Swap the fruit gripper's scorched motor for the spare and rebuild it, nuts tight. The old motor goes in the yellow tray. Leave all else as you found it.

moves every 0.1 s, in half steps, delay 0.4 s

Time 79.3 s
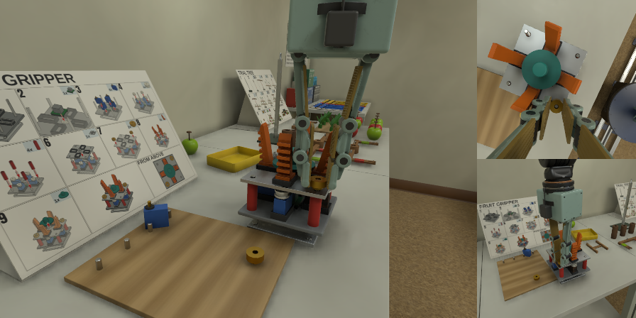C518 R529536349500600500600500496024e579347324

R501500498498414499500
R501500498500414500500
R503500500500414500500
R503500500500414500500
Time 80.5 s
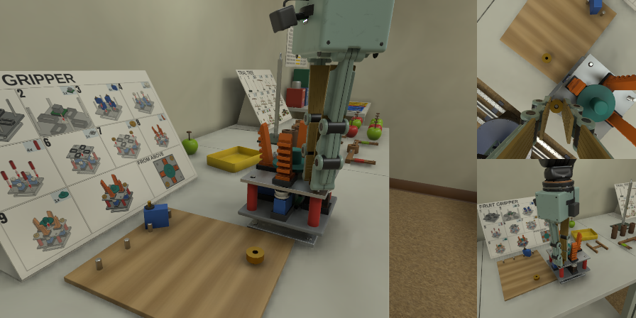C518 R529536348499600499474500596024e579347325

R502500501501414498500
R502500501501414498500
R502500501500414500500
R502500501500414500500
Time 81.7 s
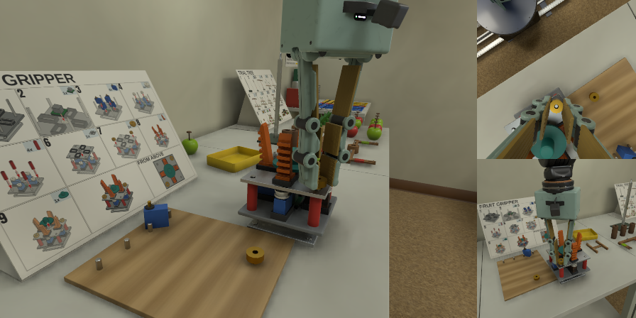C518 R529536348500600500415500447024e579347324

R502500501500500500510
R500500500500504500506
R500500500500512500500
R500500500504528501500
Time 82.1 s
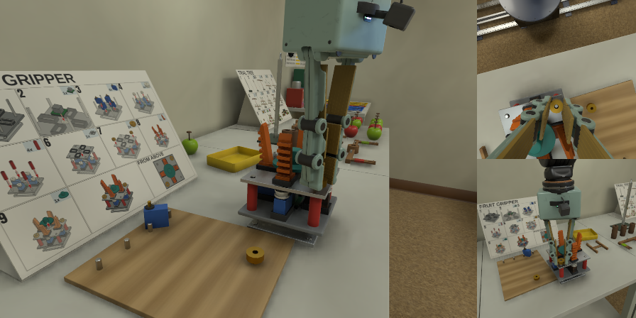C518 R529536348500600500425500434024e579347324

R500500500507542503500
R500500497509550505500
R501500498509554505500
R498500499505564504500
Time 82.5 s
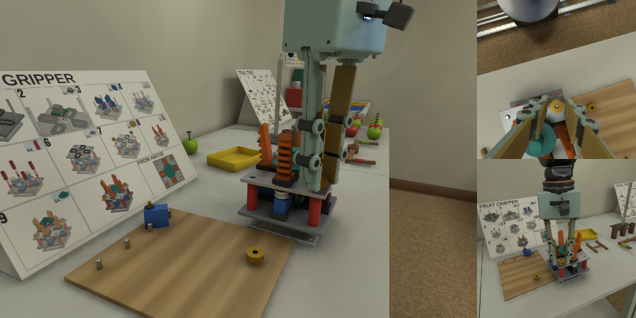C518 R529536348500600500421500438030e579347324

R500500500501574506500
R500500500499582504500
R501500498499586504500
R500500500498586506500
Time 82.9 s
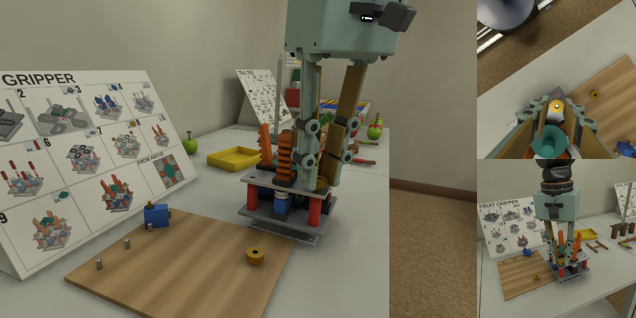C518 R529536348498600506404500471030e579346321

R500500500498586506500
R500498500498586506500
R498500499498586506500
R500500500498584506500
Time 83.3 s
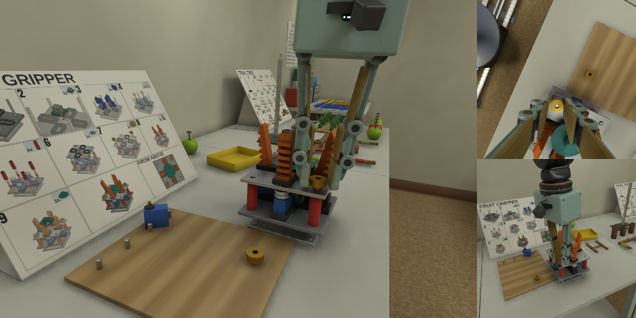C518 R529536348498600507405496530030e579346321

R502500501498586506500
R500500500499586504500
R500500500499586504500
R500500500498586506500
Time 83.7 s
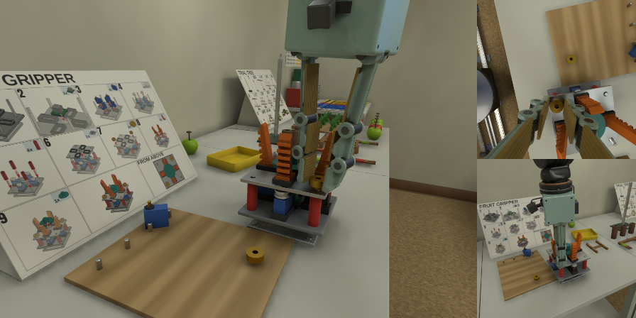C518 R529536348497600506440493580030e579346321

R502500501498584506500
R500500500498584506500
R498502499498584506500
R500500500498584506500
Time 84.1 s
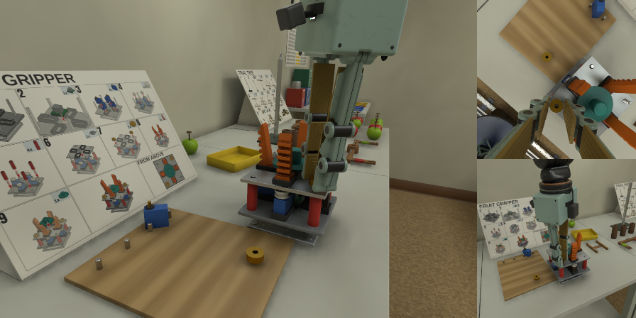C518 R529536348498600507498493600030e579346321

R500500500498584506500
R500500500498582506500
R500500500499582504500
R500500500499582504500
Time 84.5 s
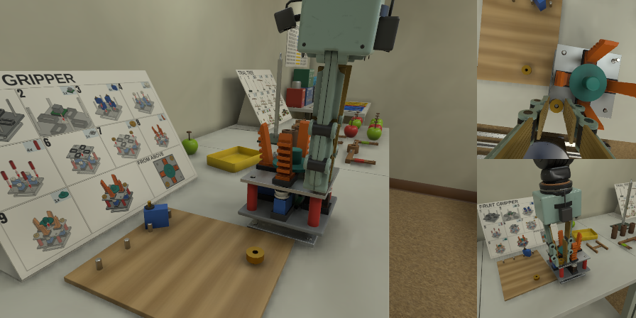C518 R529536348497600507556496583030e579346321

R500500500498584506500
R500500500498586506500
R500500500498584506500
R500500500498582506500
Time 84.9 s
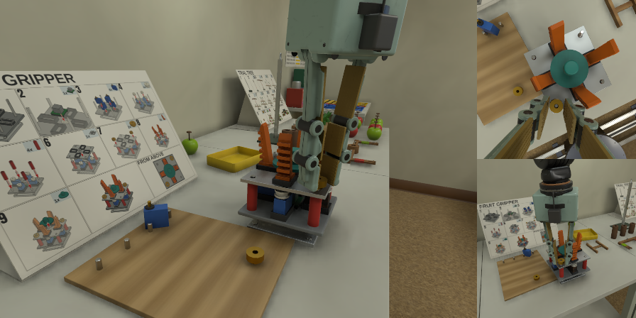C518 R529536348498600507593500536030e579346321

R502500501495588503500
R500500503487598500500
R499500502486582499500
R497500500491542498500
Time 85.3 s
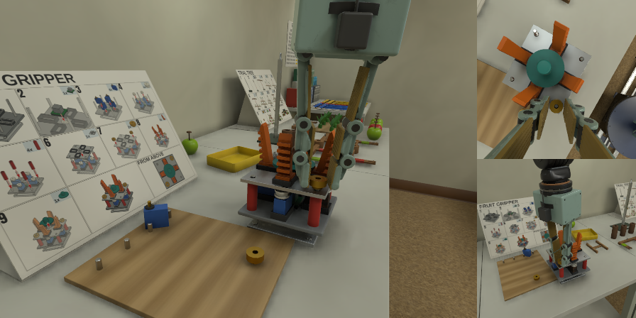C518 R529536348498600507597504477030e579346321

hold
hold
hold
R502498501500496500470
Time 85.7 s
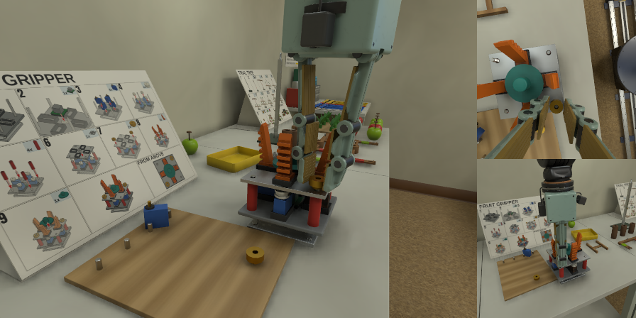C518 R529536349500600500567500425030e579347324

R502500501500488500500
R500500500500460500500
R500500500500432500500
R500500500500418500500
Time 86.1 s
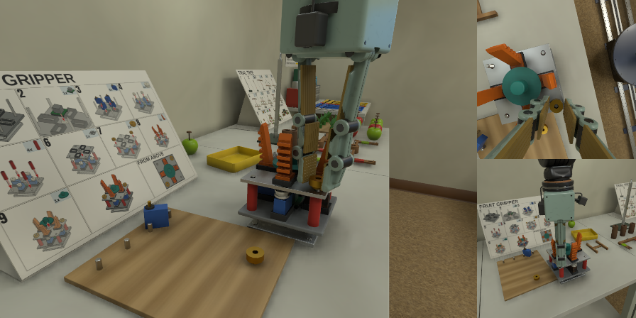C518 R529536348500600500566500425030e579347324

R500500500500416500500
R500500500500414500500
R500500500500414500500
R500500500500416500500
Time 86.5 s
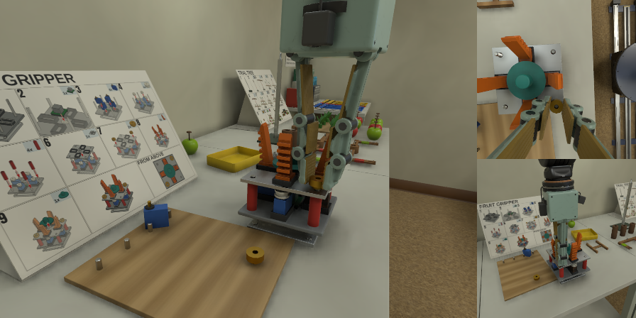C518 R529536349500600500587500451024e579347324

R500500500500416500500
R501500498500416500500
R501500498500416500500
R501500498498416499500
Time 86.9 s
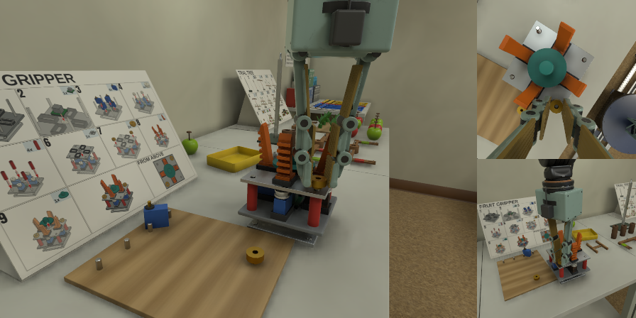C518 R529536349500600500599500511024e579347324

R502500501498416499500
R503500500500416500500
R503500500500416500500
R503500500500416500500
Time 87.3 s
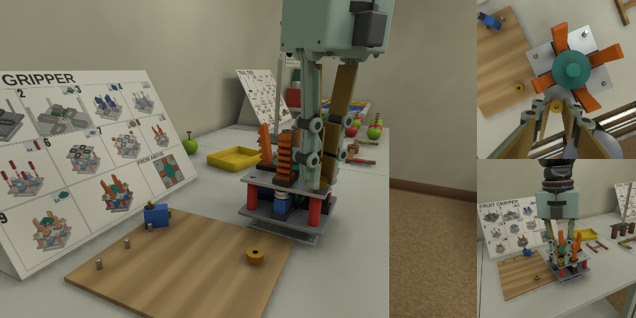C518 R529536349500600500575500566024e579347324

R502500501498416499500
R502500501500416500500
R502500501501416498500
R502500501500416500500
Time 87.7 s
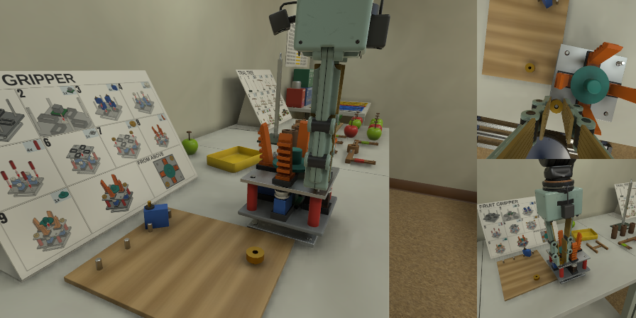C518 R529536348500600500524500597024e579347324

R502500501500416500500
R502500501500416500500
R502500501503416500500
R502500501503414500500
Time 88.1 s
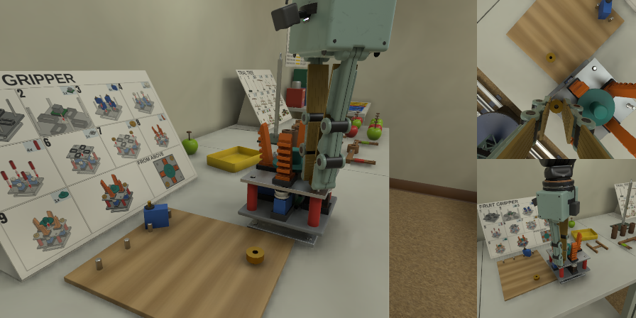C518 R529536348500600500464500593024e579347325

R502500501501416498500
R500500503500416500500
R500500503500416500500
R500500503500416500500
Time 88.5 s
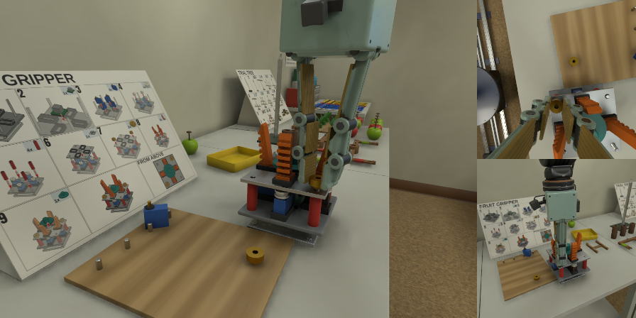C518 R529536348500600500417500556024e579347324

R500500503503416500500
R500500503502416501500
R500500503502422501500
R500496503500450500500
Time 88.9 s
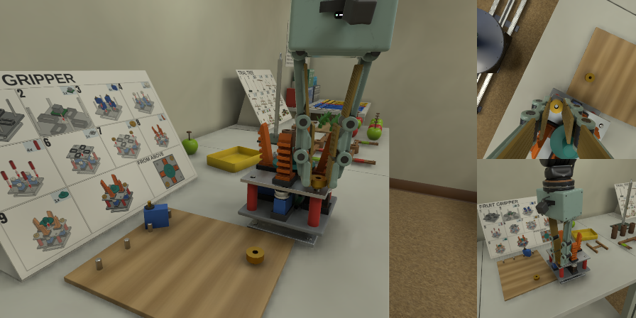C518 R529536348500600499400500498024e579347325

R499494502
R499494502
hold
R499498502500500500500
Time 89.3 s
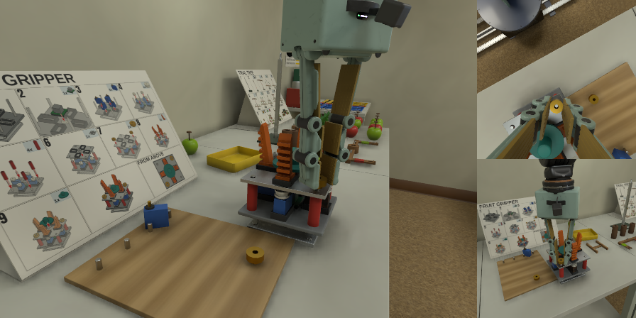C518 R529536348500600500417500444024e579347324

hold
hold
R500488500
R500472500502504501500
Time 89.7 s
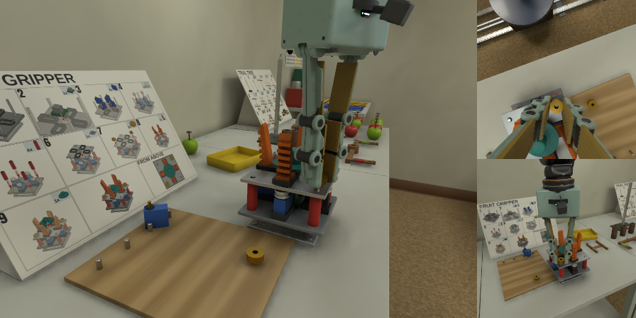C518 R529535348500600500419500441024e580346324

R497444500502522501500
R491424498500544500500
R477414494500564497500
R459416490500574497500
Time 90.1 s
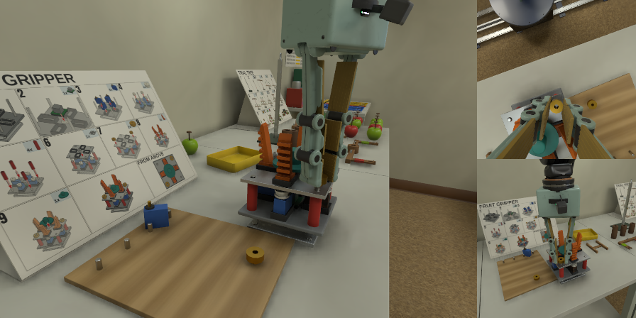C518 R529533348500600499419500441024e581345324

R437444486500578497500
R421478480498576499500
R409518479500576500500
R411542477499576502500
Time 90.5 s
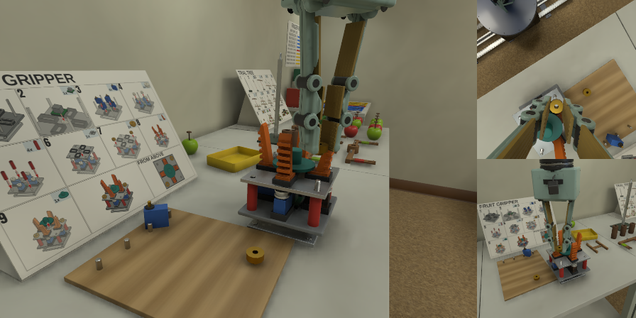C518 R526518348499600500404499473024e589336318

R415560478502578504500
R423574482501578506500
R430584482501578506500
R438594484501576506500
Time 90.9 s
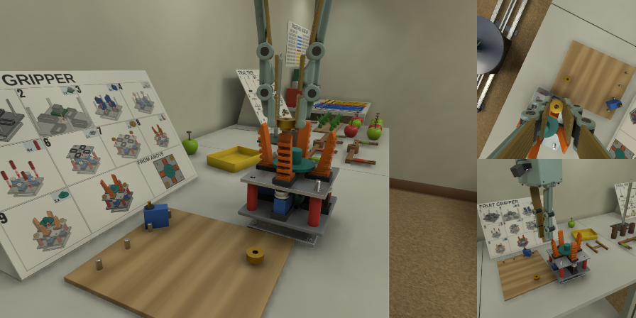C518 R510515344502600500404502527024e579343315

R447604486502566504500
R466612491502542504500
R484610495501518506500
R496594499501506506500
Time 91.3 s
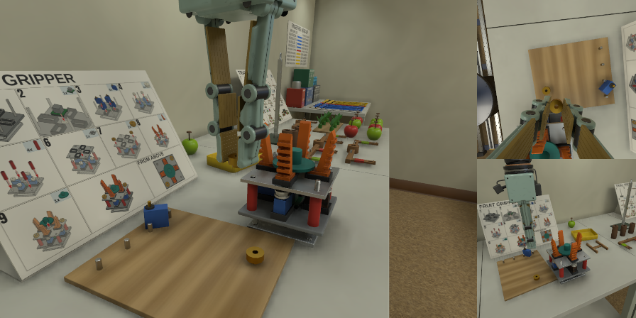C518 R495530340502600500433502574024e564358315

R500570500
R500544500
R501526498
R501510498
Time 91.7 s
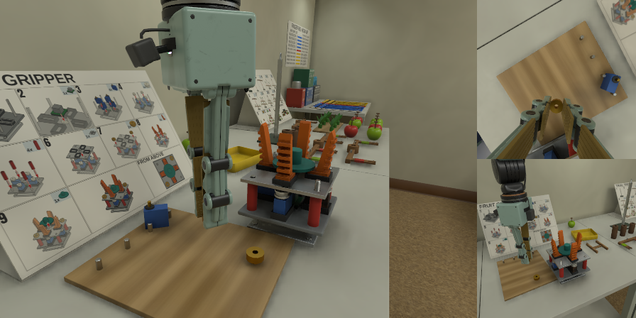C518 R489552338502600500455501589024e553373317

hold
hold
R500500500500500500500
hold
